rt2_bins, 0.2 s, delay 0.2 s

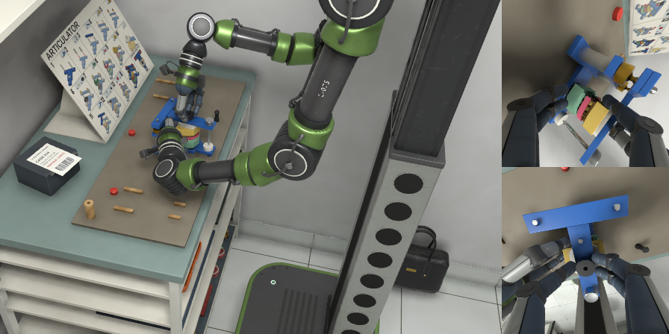R 456 -86 993, 0 -1 -100, -18 -98 1, 23, tips 0 -21 145, 12 18 146, -12 21 146. L 475 -42 929, 13 -81 -57, 43 -48 77, 49, tips 0 34 146, 12 -33 146, -12 -33 146. Base. Camera 102 1089 1947, 10 -72 -68, -97 -21 8

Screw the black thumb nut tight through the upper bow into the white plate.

0 128 128 128 128 129 149 216 128 133 127 128 127 127 128 126 127 128 128 128 128 128 128 156 128 128 127 128 128 128 128 128 128 128 128 128
